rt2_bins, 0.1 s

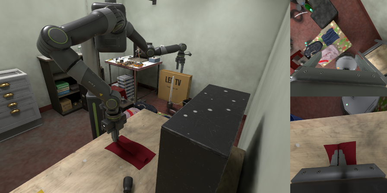R 75 -546 37, 0 0 -100, 71 70 0, 2. L 641 234 146, 0 0 -100, 0 -100 0, 110. Camera 132 -1117 534, 12 89 -44, 99 -12 3

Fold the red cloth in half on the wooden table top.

0 126 127 124 128 128 131 253 128 128 128 128 128 128 0
